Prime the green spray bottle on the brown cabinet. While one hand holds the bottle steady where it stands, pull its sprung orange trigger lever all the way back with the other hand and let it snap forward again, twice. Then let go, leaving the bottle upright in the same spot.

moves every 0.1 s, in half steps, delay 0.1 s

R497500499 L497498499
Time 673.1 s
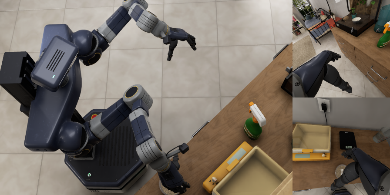C566 R493840321523590538529531409096t515488623i521606624m504606625r487607622l472604602e453824389 L498838446507595469410492457096t515512623i521394624m504394625r487393622l472396602e448832510

Lt507496501i500497499m500499500
Lt537474501i501491496m500491499r500496499
Lt558443487i503475486m500478495r498487495l497496497
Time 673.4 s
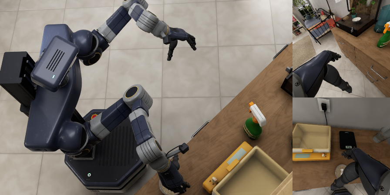C566 R493840321523590538529531409096t515488623i521606624m504606625r487607622l472604602e453824389 L498837446507595469410492457096t516511623i521394624m504394625r487393622l472396602e448832510

Lt552417467i505469479m500461482r496472485l494491493
R499498498 Lt513410453i505469475m500464479r496469480l490484486
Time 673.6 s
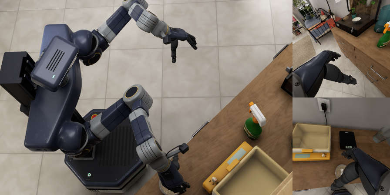C566 R492840321523590538529531409096t515488623i521606624m504606625r487607622l472604602e453824389 L498837446507595469410492457090t550491624i522386621m504384624r487389620l471395602e448832510

Lt487436462m500480487l491484485
Li501497496m500492493r499491492l494492492
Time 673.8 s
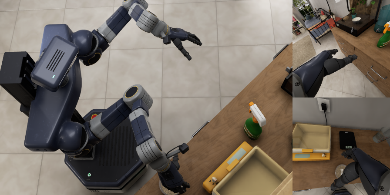C566 R493840321523590538529531409096t515488623i521606624m504606625r487607622l472604602e453824389 L498837446507595469410492457057t581432595i526363605m504357611r484368609l467389598e448832510

Lt487489495i500501501m501501501l497497497
Lt493502506i501511511m501525515r500513510l499501500
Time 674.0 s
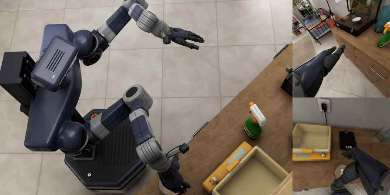C566 R493840321523590538529531409096t515488623i521606624m504606625r487607622l472604602e453824389 L498837446507595469410492456033t564402577i527357598m504351606r483358601l462382591e448832510

Lt490511513i502517513m501581514r503561520l502525513
Lt483518516i503519514m501605474r506598491l511567505
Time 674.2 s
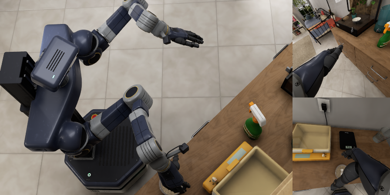C566 R493840321523590538529531409096t515488623i521606624m504606625r487607622l472604602e453824389 L498837446507595469410492456021t558401580i527365606m505364615r483365607l462383592e448832510

Lt476518512i502521512m501581446r506588450l516578472
Lt483511505i501511506r504547442l512553451
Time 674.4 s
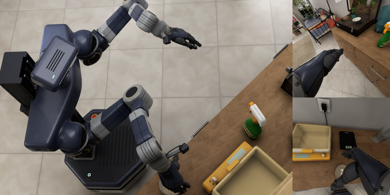C566 R493840321523590538529531409096t515488623i521606624m504606625r487607622l472604602e453824389 L498837446507595469410492457000t551409589i528375614m505427620r486417620l466409606e448832510

Lt490506502i500510504l507517460
Lt498503501m500500493l503500485
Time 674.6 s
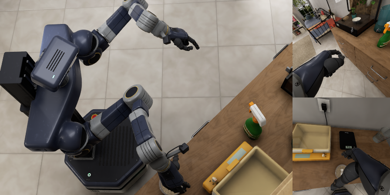C566 R493840321523590538529531409096t515488623i521606624m504606625r487607622l472604602e453824389 L498837446507595469410492456000t534419594i529386620m506460571r490464567l477464565e448832510

Rt500501500i500499500m500499500r500499500 L499500498m500499495r500499494l501499495
R503500505499500496500t500505501i500495501m500495500r500495500l500497502 L505502494501504497500t500502500l501499496e496500505
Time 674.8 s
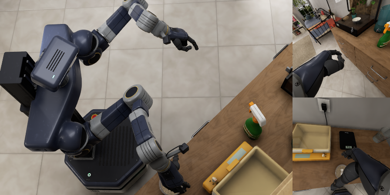C566 R493840321523590538529531409096t515488623i521606624m504606625r487607622l472604602e453824389 L498837446507595469410492456000t533420594i529389621m506460568r490464563l478463559e448832510

R514500517498498489500t500504501i500494501 L515506490502510492500m500500497r500500498l500500498e490494510
R526502531497498482500t500506501i500495501m500495500r500495500l500497502 L528512488503516483500r500499499l500500499e487504514
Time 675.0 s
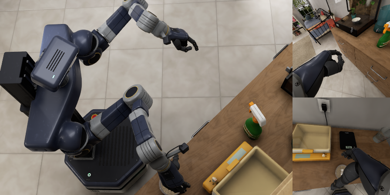C566 R493840322524590538529531409096t515490623i521604625m504605625r487605622l472604602e453824390 L499838446507595469410493458000t533421595i529390621m506460565r490463560l478462556e448832510

R537504543496496476500i500499500m500500501r500496500l500497502 L539516483501522477500l500500499e494524512
R543504548496496473500t500509502i500497501m500499500 L546520478502526474500
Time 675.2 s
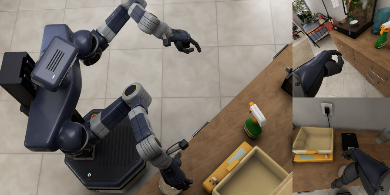C566 R496840325529588537532528409093t515492624i521600625m504601625r488602622l472601604e451826393 L502839444511595470407499463000t533422594i529390621m506460564r490463559l478463556e447832512

R543504548495496472500t500501500i500499500 L547520477503526473500
R543508545495496472500t500505501i500497501m500498500 L546522475503526476500e509558496
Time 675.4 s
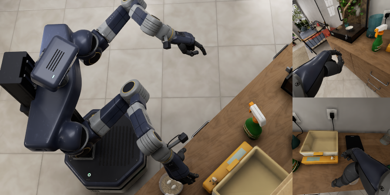C566 R502840330537586536536523409089t515496625i521599625m504602626r488599622l472600605e449829398 L508841442516594469404508473000t533422594i529390621m506460564r490462559l478462555e447836512

R543508545495496472500t500509501i500495501m500497500 L543520475502526474500
R545508544495496472500t500513501i500493501m500496500 L545522474503526473500
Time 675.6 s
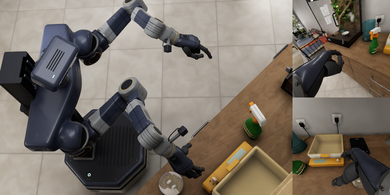C566 R507841335546582535539516410086t515498625i521598626m504600625r488599622l472599605e446834403 L513844440522592469403517483000t533422594i529390621m506460564r490462558l478462554e447842512

R545510544495496472500t500509501i500495501 L545522474503526473500
R545512544495496472500t500490499i500505499m500500499e472546529 L545522474502526474500e499530496
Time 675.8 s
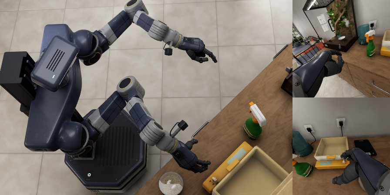C566 R514842342555576534543508410072t515507626i521592627m504598625r488599622l472599605e442842408 L520847436529590467404529495000t533422594i529390621m506460564r490462558l478462554e448851511

R547514543495496472500t500487498m500501500e471548525 L544522472502526474500e498544494
R546514541495496472500e475554517 L542520473502526474500
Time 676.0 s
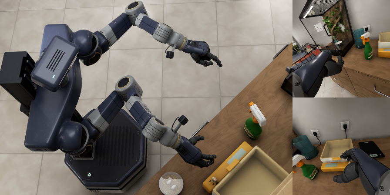C566 R519843346561572533545504411073t515507626i521593627m504597625r488599622l472599605e440844410 L524849434532588465406535503000t533422594i529390621m506460564r490462558l478462554e447852512

R547516540495496472500e474558515 L543522470502526474500
R548518537497496471500 L542524469503524473500
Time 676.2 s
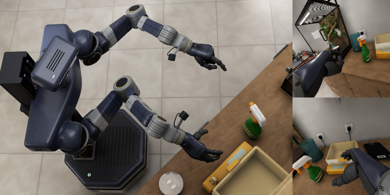C566 R524844351568566533546497411086t515497625i521598626m504598625r488599622l472599605e437850412 L530851431537585462411544513000t533422594i529390621m506460564r490462558l478462554e448857510

R548520537497496471500t500499500 L540522467503526473500
R549522536495496472500 L539522465502526474500
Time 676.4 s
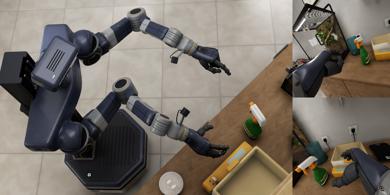C566 R530846355574559533547490412087t515496624i521598626m504598625r488599622l472599605e435856413 L535854427541582460417552522000t533422594i529390621m506460564r490462558l478462554e448862509

R549524536495496472500 L538522464502526474500
R549526532495496472500 L536522461503526476500
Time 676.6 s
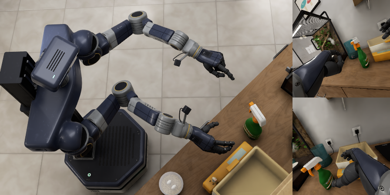C566 R538849360580549533547482414088t515495624i521598626m504598625r488599622l472599605e432867412 L541857422545577455428561532000t533422594i529390621m506460564r490462558l478462554e449866505

R549530529495496472500 L534522462505526475500
R545530523496496473500 L529520465503522476500
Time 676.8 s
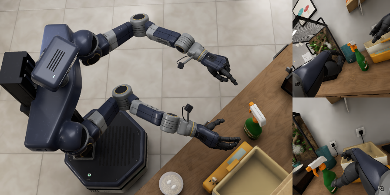C566 R544852364585541534546475415088t515495624i521598626m504598625r488599622l472599605e431874410 L545860418547574451437567540000t533422594i529390621m506460564r490462558l478462554e451867502

R537526518497496478500 L522516468501518480500
R525520512499498484500 L513512474501516484500
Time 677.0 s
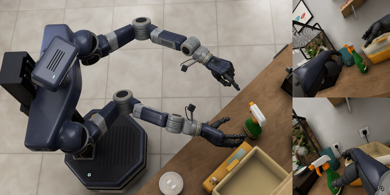C566 R548854366587535534545470416088t515495624i521598626m504598625r488599622l472599605e430877408 L548861415549571449444570544000t533422594i529390621m506460564r490462558l478462554e452869500

R515514507499498488500 L508508480502512489500
R508506504 L503502486502506492500
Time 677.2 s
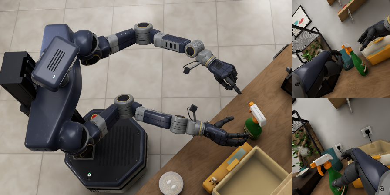C566 R551857368589530535544467416088t515495624i521598626m504598625r488599622l472599605e430881406 L550863412549568446451573547000t533422594i529390621m506460564r490462558l478462554e453873495

R503502501499500498500 L498500494
hold
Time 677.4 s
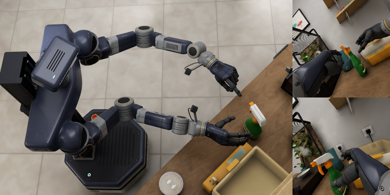C566 R552858369589528535544466417088t515495624i521598626m504598625r488599622l472599605e430883404 L550863411550567445455574549000t533422594i529390621m506460564r490462558l478462554e454874493

hold
hold
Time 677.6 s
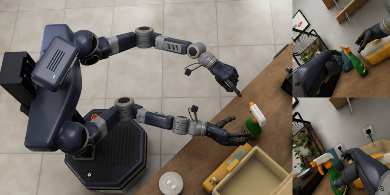C566 R553858369589528535543465417088t515495624i521598626m504598625r488599622l472599605e430883404 L550864411550567445455575549000t533422594i529390621m506460564r490462558l478462554e454875493

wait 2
R495496496 L496494498
hold
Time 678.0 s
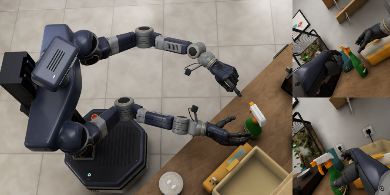C566 R553858369589528535543465417088t515495624i521598626m504598625r488599622l472599605e430883404 L551864411550567445455575549000t533422594i529390621m506460564r490462558l478462554e454875493

hold
hold
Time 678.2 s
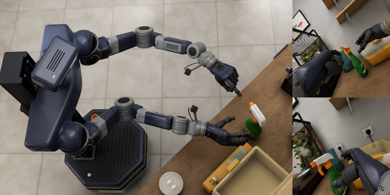C566 R552857368589528535543465417088t515495624i521598626m504598625r488599622l472599605e430883404 L550863411550567445455575549000t533422594i529390621m506460564r490462558l478462554e454874493

R516504506t500505500i500496500m500495500r500495500l500498501 L499500496
R535510515 L500502493
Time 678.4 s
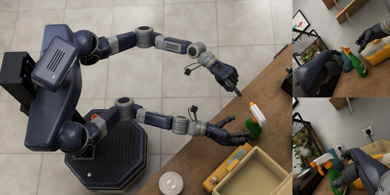C566 R553858368589528535543465417088t515495624i521598626m504598625r488599622l472599605e431882404 L550863411550567445455575549000t533422594i529390621m506460564r490462558l478462554e454874493

R548514520t500505500m500495500r500495500 L502504492e505494494
R552516522499500498500t500504500i500497500m500495500r500495500l501497501 L505506489
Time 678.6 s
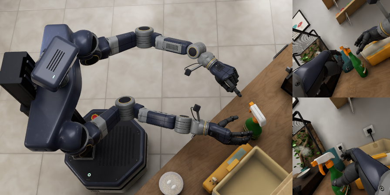C566 R556859370589528535544465417081t515499625i521595626m504595625r488595622l472598606e432881404 L551863410550567445455575549000t533422594i529390621m506460564r490462558l478462554e454875493

R547514519t500505500i500497500m500495500r500495500 L505504487
R539512514t500505500m500495500r500495500 L504506485
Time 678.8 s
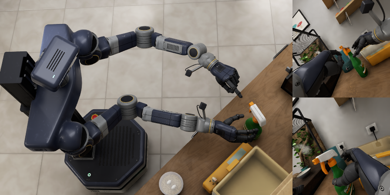C566 R562861373589528535543465417077t515501624i521594626m504592625r488593622l472597606e435877404 L551864409550567445455575549000t533422594i529390621m506460564r490462558l478462554e454874492

R527506511t500504500i500497500m500495500r500495500l500496502 L504504485
R515502507t500504500i500497500m500495500r500495500l500488502 L504502485501500502500
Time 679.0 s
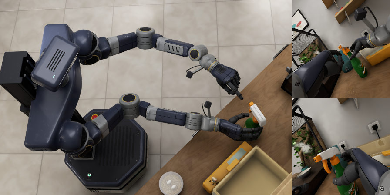C566 R567862374590527535543465417071t515504624i521592626m504589625r488589622l473595607e438874404 L552865408550567445455575549000t533422594i529390621m506460564r490462558l478462554e455874491

R504500502t500504500m500495500r500495500l500489502 L504502485
Rt500504500i500497500m500495500r500495500 L505502487
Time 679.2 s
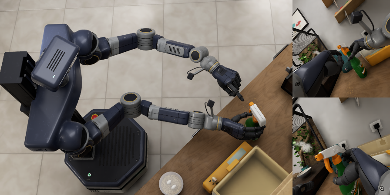C566 R570863376590527535543464417066t515507624i521590626m504585625r488586622l473587609e439871404 L553866406550567445454574549000t533422594i529390621m506460564r490462558l478462554e456873489

Rt500504500i500497500m500495500r500495500l500495500 L504502485
Rt500504500m500495500r500495500l500495500 L504502485
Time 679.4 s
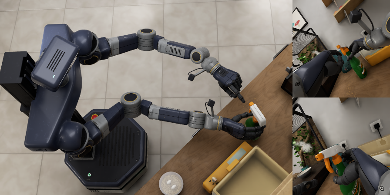C566 R570863376590527535543464417062t515509624i521589626m504583625r488583622l473583609e439871404 L554866405550567445454574549000t533422594i529390621m506460564r490462558l478462554e456873488

Rt500504500i500497500m500495500r500495500l500495500 L505502487
Rt500504500i500497500m500495500r500495500l500495500 L504500485
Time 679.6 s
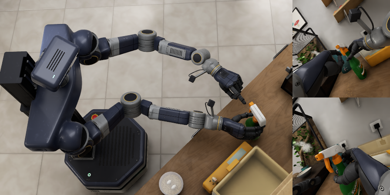C566 R569863376590527535543465417057t515511624i521587626m504579625r488580622l473579609e439871404 L555867403550567445454574549000t533422594i529390621m506460564r490462558l478462554e457873486

Rt500504500i500497500m500495500r500495500l500495500 L503498486
Rt500504500i500497500m500495500r500495500l500495500 L502498489
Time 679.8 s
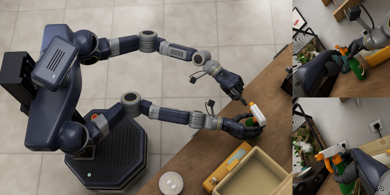C566 R569863376590527535543465417053t515513624i521585626m504577625r488577622l473578609e439871404 L555867402550567445454574549000t533422594i529390621m506460564r490462558l478462554e458873485

Rt500504500i500496500m500495500r500495500l500495500 L502498492
Rt500504500m500495500r500495500l500495500
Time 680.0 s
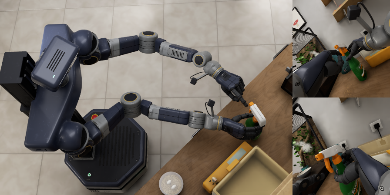C566 R569863376590527535543465417048t515515624i521583626m504574625r488574622l473574609e439871404 L556867401550567445454574549000t533422594i529390621m506460564r490462558l478462554e458873484

Rt500504500i500496500m500495500r500495500l500495500 L498498497
Rt500504500i500495500m500495500r500495500l500495500
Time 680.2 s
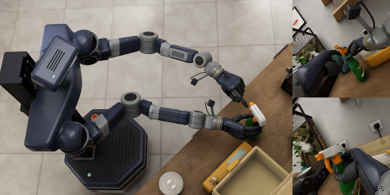C566 R569863376590527535543465417042t515518624i521581626m504570625r488570622l473571609e439871404 L556867400550567445454574549000t533422594i529390621m506460564r490462558l478462554e459873484

Rt500505500i500495500m500495500r500495500l500495500
Rt500505500i500494500m500495500r500495500l500495500
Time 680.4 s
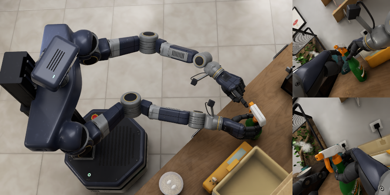C566 R569863376590527535543465417038t515520624i521579626m504568625r488568622l472568609e439871404 L556867400550567445454574549000t533422594i529390621m506460564r490462558l478462554e459873484

Rt500505500i500494500m500494500r500495500l500495500
Rt500505500i500493500m500500499r500500499l500495500
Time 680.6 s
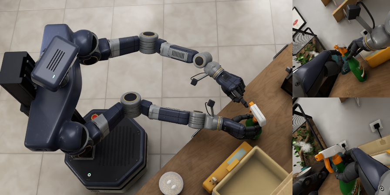C566 R569863375590527535543464417033t515523625i521575626m504566626r488566622l472565609e439871404 L556867400550567445454574549000t533422594i529390621m506460564r490462558l478462554e459873484

Rt499500500i500493500r500501500l500495500
Ri500493499m500501499l500495500
